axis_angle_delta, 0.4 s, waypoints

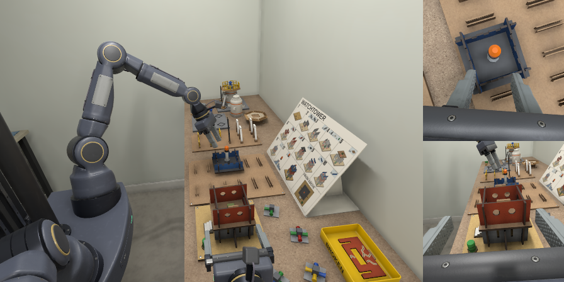R 473 -185 163, 6 99 -14, 100 -7 0, 110. L 525 328 122, 38 -19 -91, -45 -90 0, 47. Base. Camera 391 -558 627, 11 87 -49, 98 -16 -7

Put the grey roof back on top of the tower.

right position: 0.0 0.0 0.0
left position: 3.5 -1.7 -8.6; rotation: 0.40 -0.43 0.81 0.5
base: 0.0 0.0 0.0
